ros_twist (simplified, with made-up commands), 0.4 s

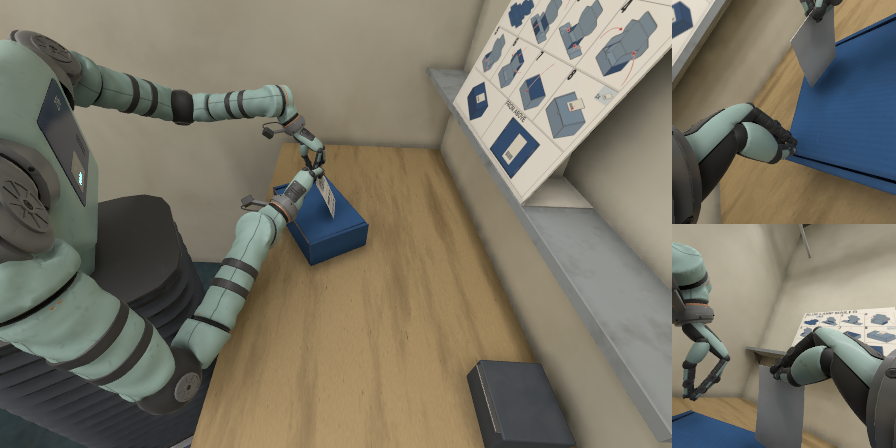R 500 -19 991, 74 57 -36, 52 -14 85, 0, tips 9 36 104, 18 36 103, 3 45 105. L 556 111 924, 0 0 -100, -74 67 0, 0, tips 12 -35 104, 19 -42 106, 3 -42 104. Base. Camera 238 -569 1405, 37 63 -68, 87 -48 3

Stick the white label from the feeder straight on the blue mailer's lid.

right_twist: {linear: {x: 0.007, y: 0.002, z: 0.011}, angular: {x: 0.31, y: 0.06, z: 0.05}}
right_gripper: {position: 0.000}
right_thumb: {thumb_x: 0.000, thumb_y: 0.000, thumb_z: 0.000}
right_index: {index_x: 0.000, index_y: 0.000, index_z: 0.000}
right_middle: {middle_x: 0.000, middle_y: 0.000, middle_z: 0.000}
left_twist: {linear: {x: 0.000, y: 0.000, z: 0.000}, angular: {x: 0.00, y: 0.00, z: 0.00}}
left_gripper: {position: 0.000}
left_thumb: {thumb_x: 0.000, thumb_y: 0.000, thumb_z: 0.000}
left_index: {index_x: 0.000, index_y: 0.000, index_z: 0.000}
left_middle: {middle_x: 0.000, middle_y: 0.000, middle_z: 0.000}
cmd_vel: {linear: {x: 0.000, y: 0.000}, angular: {z: 0.000}}
